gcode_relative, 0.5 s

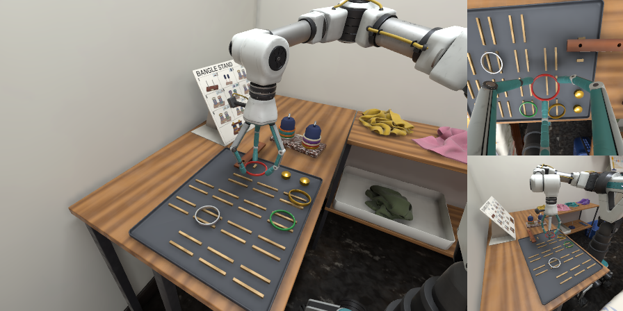R 482 -85 96, 1 1 -100, -53 -85 -1, 60, tips 0 -36 199, 32 18 199, -32 18 199. Camera 270 389 485, 42 -71 -56, -85 -52 1

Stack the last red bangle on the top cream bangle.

G91 G1 X-24.4 Y-112.0 Z17.9 A0.0 B0.0 C0.0 S44.7
M100 (index) -0.7 1.2 -0.5
M100 (middle) 0.7 1.3 -0.5
